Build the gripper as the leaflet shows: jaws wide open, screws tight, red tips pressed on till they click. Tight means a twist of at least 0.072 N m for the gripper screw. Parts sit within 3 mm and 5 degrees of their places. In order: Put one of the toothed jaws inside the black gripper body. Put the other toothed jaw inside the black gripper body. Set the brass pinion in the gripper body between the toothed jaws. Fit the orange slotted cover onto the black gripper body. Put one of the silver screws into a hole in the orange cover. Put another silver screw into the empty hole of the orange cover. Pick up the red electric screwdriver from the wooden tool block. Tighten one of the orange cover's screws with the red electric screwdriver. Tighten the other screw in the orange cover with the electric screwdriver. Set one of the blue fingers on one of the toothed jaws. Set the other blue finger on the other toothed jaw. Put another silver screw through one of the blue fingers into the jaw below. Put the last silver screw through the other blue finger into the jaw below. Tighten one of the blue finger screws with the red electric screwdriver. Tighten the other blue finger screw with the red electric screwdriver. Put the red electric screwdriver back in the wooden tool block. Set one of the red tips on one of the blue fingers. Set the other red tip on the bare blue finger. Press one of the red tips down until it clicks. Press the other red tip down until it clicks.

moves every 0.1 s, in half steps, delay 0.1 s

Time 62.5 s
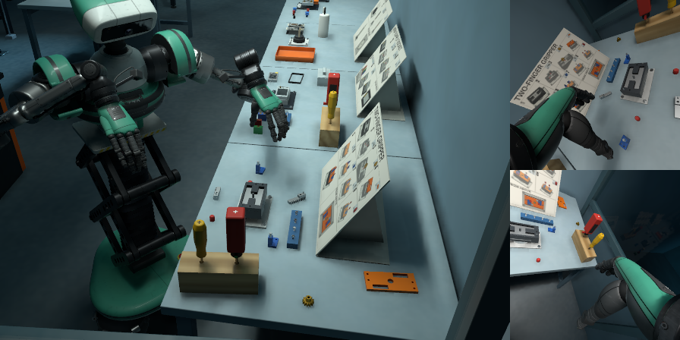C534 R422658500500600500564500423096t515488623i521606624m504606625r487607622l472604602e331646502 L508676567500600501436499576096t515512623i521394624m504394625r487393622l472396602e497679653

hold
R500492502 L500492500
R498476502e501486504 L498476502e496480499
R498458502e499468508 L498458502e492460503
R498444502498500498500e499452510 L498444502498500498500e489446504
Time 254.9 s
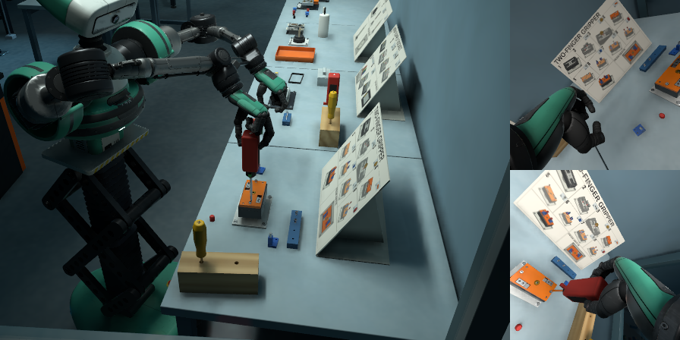C534 R500653508493595470599502484037t514518625i524570625m507570625r490543556l480539554e416592470 L514669584500600499410500543009t518470606i518436608m506457574r490460566l479461560e453629671

R497504495
R499504496
R499504496
R501504496
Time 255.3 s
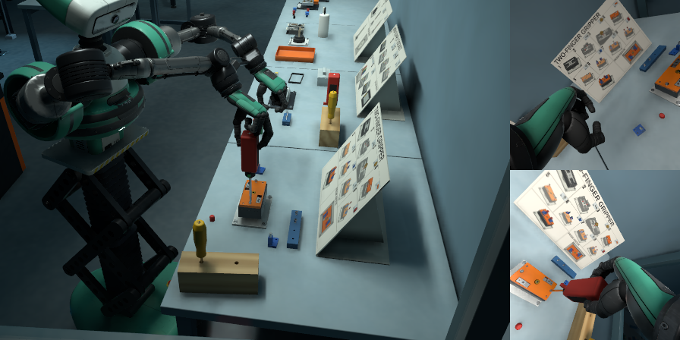C534 R499653508494595470599502484037t514518625i524570625m507570625r490543556l480539554e416592469 L514669584500600499410500543009t518470606i518436608m506457574r490460566l479461560e453629671

R502504498
R504504499
R502504500
R500504502
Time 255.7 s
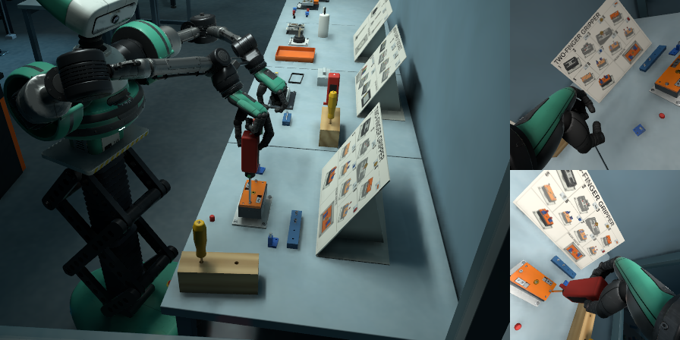C534 R500653508493595470599502484037t514518625i524570625m507570625r490543556l480539554e416592469 L514669584500600499410500543009t518470606i518436608m506457574r490460566l479461560e453629671

hold
R496504499
hold
hold
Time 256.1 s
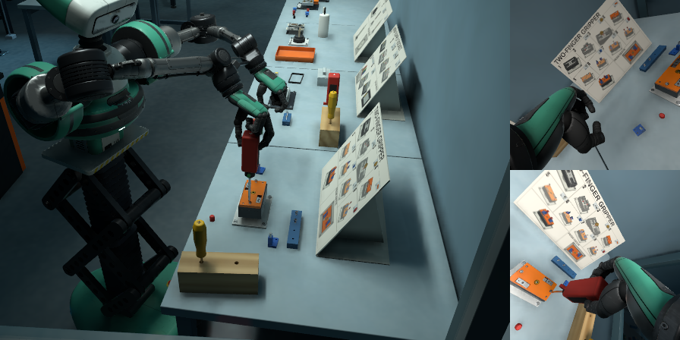C534 R499653508493595470599502484037t514518625i524570625m507570625r490543556l480539554e416592469 L514669584500600499410500543009t518470606i518436608m506457574r490460566l479461560e453629671

hold
R500504500
R500506500
R500508500
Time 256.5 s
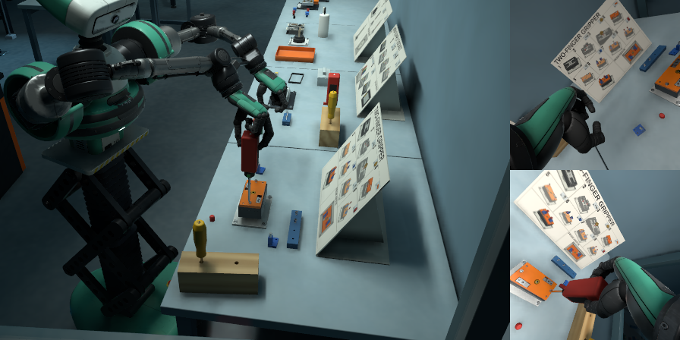C534 R499653508493595470599502484037t514518625i524570625m507570625r490543556l480539554e416592469 L514669584500600499410500543009t518470606i518436608m506457574r490460566l479461560e453629671

hold
R498508498
hold
hold
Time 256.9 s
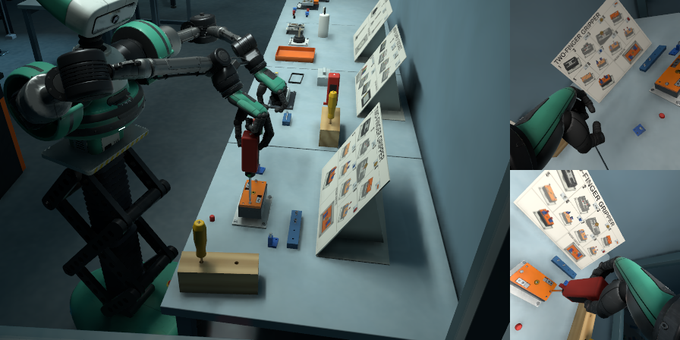C534 R499653508493595470599502484037t513518625i524570625m507570625r490543556l480539554e416592469 L514669584500600499410500543009t518470606i518436608m506457574r490460566l479461560e453629671

R498508500
hold
hold
hold
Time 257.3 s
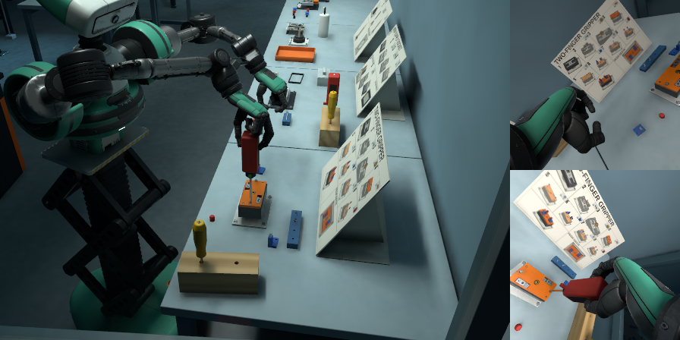C534 R499653508494595470599502484037t514518625i524570625m506570625r490543556l480539554e416592469 L514669584500600499410500543009t518470606i518436608m506457574r490460566l479461560e453629671

hold
hold
hold
hold
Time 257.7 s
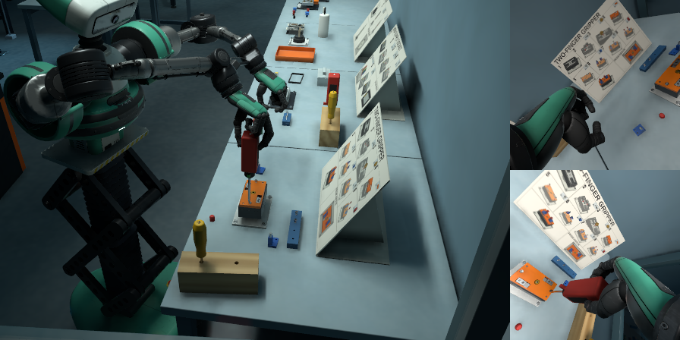C534 R499653508493595470599502484037t513518625i524570625m507570625r490543556l480539554e416592469 L514669584500600499410500543009t518470606i518436608m506457574r490460566l479461560e453629671

hold
hold
R500506498
R501506496
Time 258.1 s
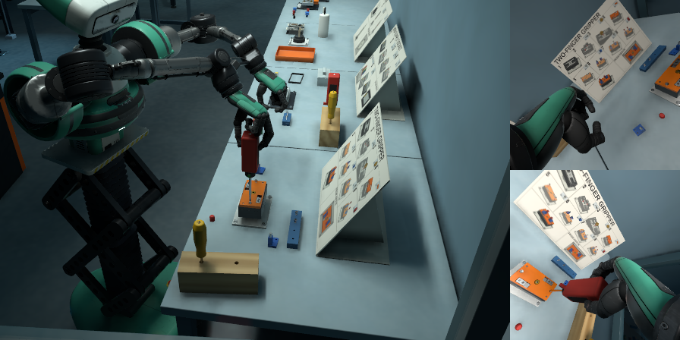C534 R499653508493595470599502484037t513518625i524570625m507570625r490543556l480539554e416592469 L514669584500600499410500543009t518470606i518436608m506457574r490460566l479461560e453629671

R503504496
hold
R500504502
R497504506
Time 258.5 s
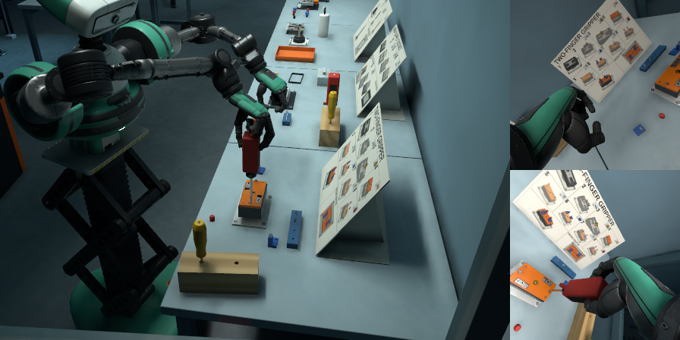C534 R500653508493595470599502484037t514518625i524570625m507570625r490543556l480539554e416592469 L514669584500600499410500543009t518470606i518436608m506457574r490460566l479461560e453629671

hold
R493504503
R494504499
R492504497
